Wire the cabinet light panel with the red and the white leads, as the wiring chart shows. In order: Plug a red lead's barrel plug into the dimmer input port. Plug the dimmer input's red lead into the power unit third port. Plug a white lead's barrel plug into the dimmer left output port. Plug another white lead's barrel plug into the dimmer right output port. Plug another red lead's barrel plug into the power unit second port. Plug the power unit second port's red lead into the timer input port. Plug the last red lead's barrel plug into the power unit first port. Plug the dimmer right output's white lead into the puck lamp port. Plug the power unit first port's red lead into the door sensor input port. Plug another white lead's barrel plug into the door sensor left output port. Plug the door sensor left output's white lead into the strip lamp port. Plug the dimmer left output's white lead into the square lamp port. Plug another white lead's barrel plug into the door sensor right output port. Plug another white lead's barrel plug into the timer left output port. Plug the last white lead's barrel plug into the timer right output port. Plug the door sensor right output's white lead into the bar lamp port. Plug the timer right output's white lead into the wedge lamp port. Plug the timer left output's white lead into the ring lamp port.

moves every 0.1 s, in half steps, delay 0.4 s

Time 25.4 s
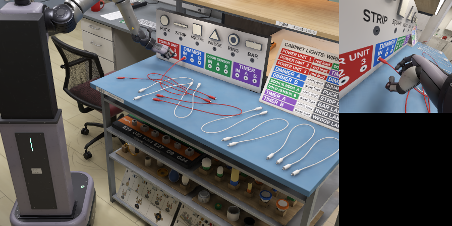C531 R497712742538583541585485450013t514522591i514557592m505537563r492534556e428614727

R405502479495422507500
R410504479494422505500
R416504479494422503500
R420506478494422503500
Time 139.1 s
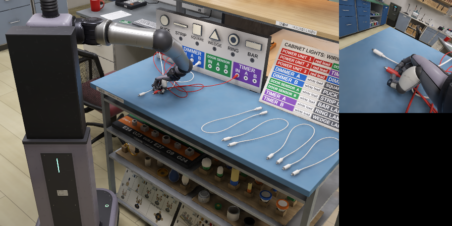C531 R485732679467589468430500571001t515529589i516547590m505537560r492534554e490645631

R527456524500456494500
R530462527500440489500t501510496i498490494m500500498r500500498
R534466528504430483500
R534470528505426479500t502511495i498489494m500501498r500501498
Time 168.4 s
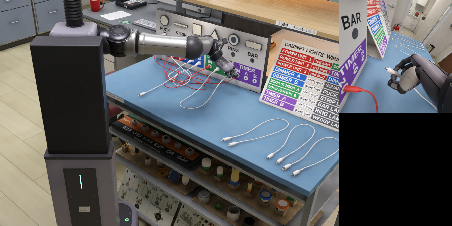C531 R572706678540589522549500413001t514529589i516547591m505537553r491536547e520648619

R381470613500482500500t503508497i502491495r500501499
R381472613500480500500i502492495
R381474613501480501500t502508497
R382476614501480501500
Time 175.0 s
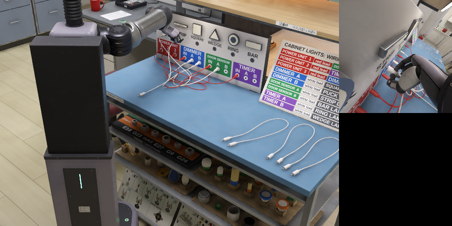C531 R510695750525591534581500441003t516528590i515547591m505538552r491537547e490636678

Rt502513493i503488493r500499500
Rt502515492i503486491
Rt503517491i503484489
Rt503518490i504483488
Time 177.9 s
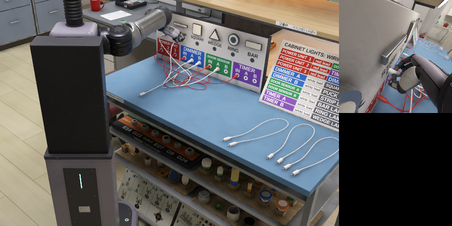C531 R512694753534583544579500438000t513530589i516548592m505537553r491536547e490637678

Rt500493501i499507499m500500502r500499502
Rt501494501i499507499m500500505r500499504
Rt501497500i499505499m500499506r500498505
Ri499501500m500499506r500498505
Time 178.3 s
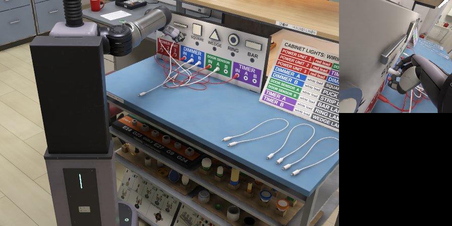C531 R512694753534583544579500438004t513528590i516551593m505537553r491536547e490637678

Rt501500500m500500505r500499504
R493494490i500499500m500500503r500500503
R486486473m500500502
R478484458500508500500
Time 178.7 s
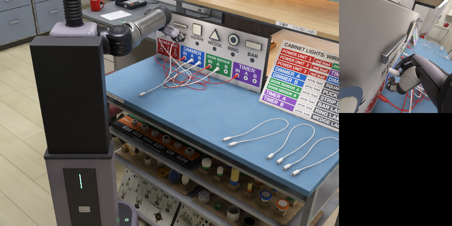C531 R512694753534583544579500439013t513522591i515558592m505537558r491534551e490637678

R472486452500522500500r500500501
R471494451499542501500
R468502453499558501500
R469508452497568503500
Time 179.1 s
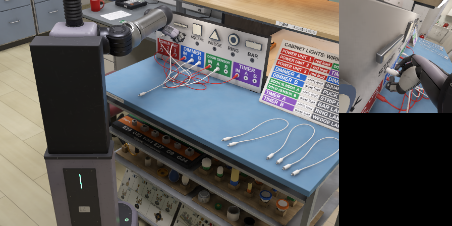C531 R511693751534583544579500438012t514522591i514557592m505536562r491534555e491636677

R469510452497574503500e454510529
R471512451497574503500e449502531
R471512451499576501500e448500529
R471512451499576501500e451502526
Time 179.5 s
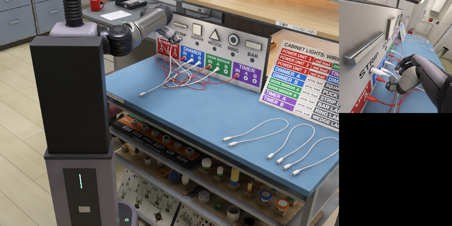C531 R506692743542584535562501422012t514522591i514557592m505536562r491534555e491635677

R472512452499576501500e458508520
R474512454500574503500e467508517
R474514454500574503500e481516509
R475516452500574503500e497518500
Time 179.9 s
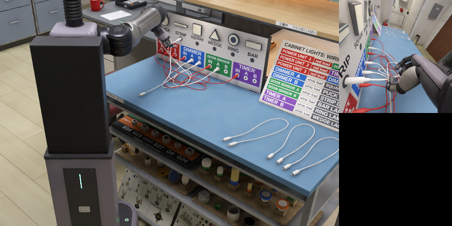C531 R502695735552585513525500403012t514522591i514557592m505536562r491534555e483636682

R475518452500576503500
R477518451501576501500
R477518451503576503500
R477518451503574503500
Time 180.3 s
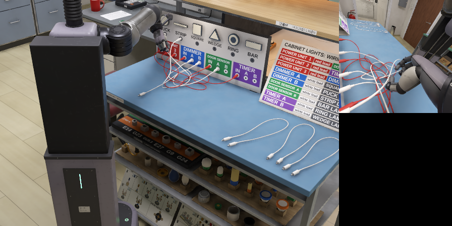C531 R498697727551585491483500401012t514522591i514557592m505536562r491534555e477637685

R477518451503574503500
R477518451500576503500
R477520451500576503500
R478520450501576501500
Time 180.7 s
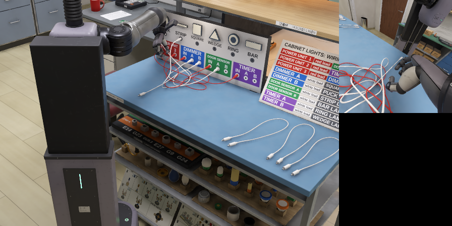C531 R494701718542586472443501418012t514522591i514557592m505536562r491534555e481640683

R478520450501576501500
R477520448504576502500
R477522448504576502500
R477522448504576502500
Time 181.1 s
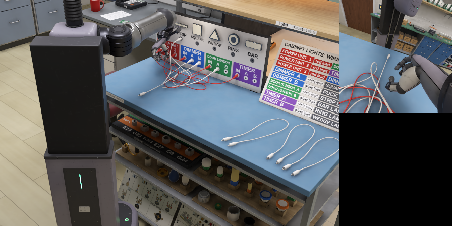C531 R490705710526587457415500448012t514522591i514557592m505536562r491534555e492640677

R477522448501576501500
R475522447501576501500
R475524447503574500500
R475526447503574500500
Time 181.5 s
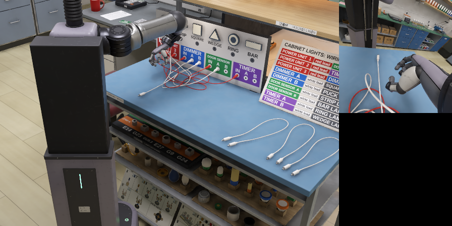C531 R486708702506588452401501488012t514522591i514557592m505536562r491534555e505638665

R474526445503574500500
R474526448503572500500
R472524452503568500500e511552365
R473522459503558500500e499544384
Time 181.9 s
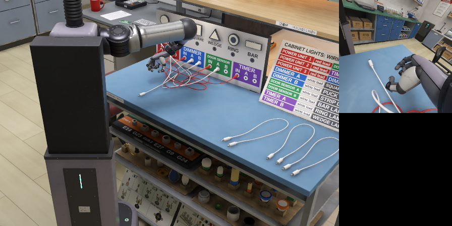C531 R482713693486588455405501530012t514522591i514557592m505536562r491534555e515639647

R476522462501544499500e494530411
R479518468501530499500e493518436
R481516474500516500500e495510459
R487512482500508500500
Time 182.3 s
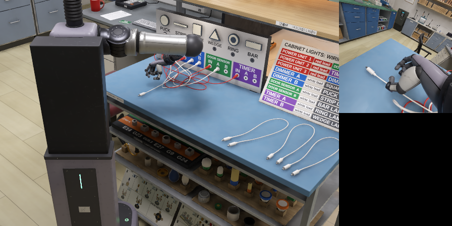C531 R478717685470589465424500565012t514522591i514557592m505536562r491534555e520648623

R491508490
hold
hold
hold
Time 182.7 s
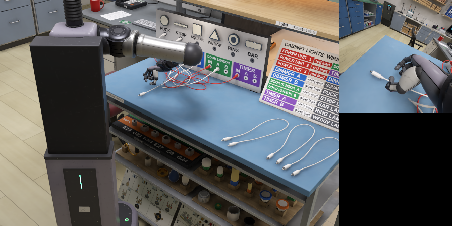C531 R474720680465589471436500577012t514522591i514557592m505536562r491534555e519652611

hold
hold
hold
R500500503
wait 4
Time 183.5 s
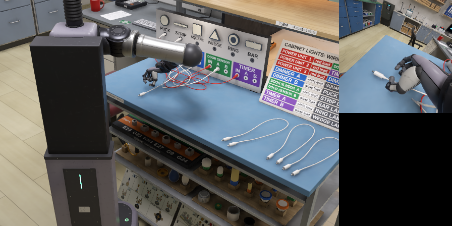C531 R474721679465589472437500578012t514522591i514557592m505536562r491534555e519652610

R488508492500496500500
R478518485500494500500
R470534476500490500500
R468544475500490500500
R475546479
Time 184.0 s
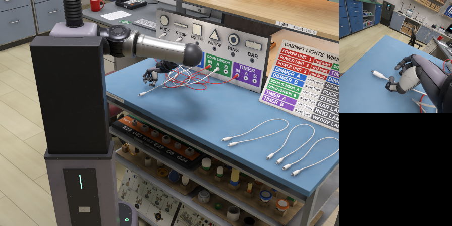C531 R474721680465589471437500578012t514522591i514557592m505536562r491534555e519652610

R482542487
R490532493
R494522497t500504500i500496500
Rt500505500i500495500
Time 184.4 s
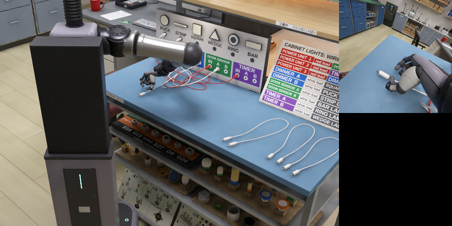C531 R470726677466589470434500575012t514522591i514557592m505536562r491534555e519652612

hold
Ri501495500
Ri501495500
Rt500501500i501495500
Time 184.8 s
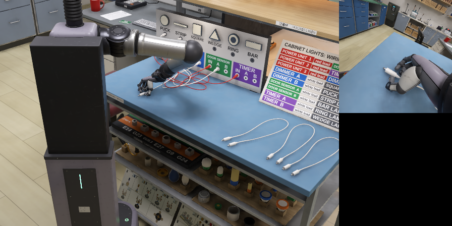C531 R468732675466589469432500574012t514523591i514557592m505536562r491534555e520651616

Rt500502500i500495500
Rt500502498i500496498
Rt501510494i502489493m500500498r500500498
Rt502518489i504483487m500500497
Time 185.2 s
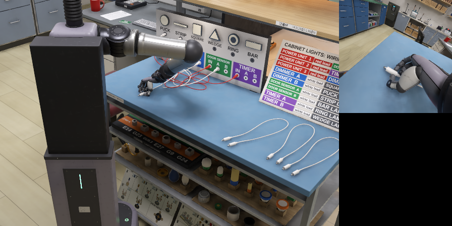C531 R468732675466589469432500574004t514527591i515551592m505536562r491534555e520651616

Rt502517491i503484489r500500497
R501490504t501511495i502489494m500500497
R505480509t501509497i501491496m500500497r500500498
R515462519500498500500r500500498
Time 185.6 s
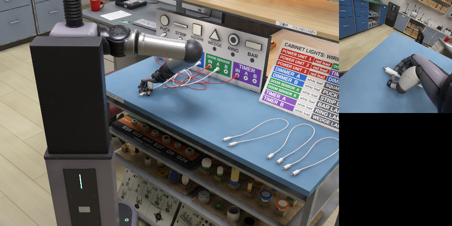C531 R468732675466589469433500574002t515527590i515548592m505536562r491534555e520651616

R524450526500494500500t502509496m500500497r500500498
R528450534499476499500
R527454535499458499500i502490494m500500498r500501498
R525460536500440500500
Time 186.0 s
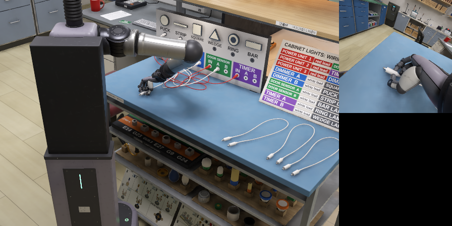C531 R468731675466589470433500574001t514528590i516547591m505536558r491534552e520651616

R525462536500430500500m500501498r500501498
R527464535500424500500
R526466534500422500500
R526468534500422500500m500501499r500501499
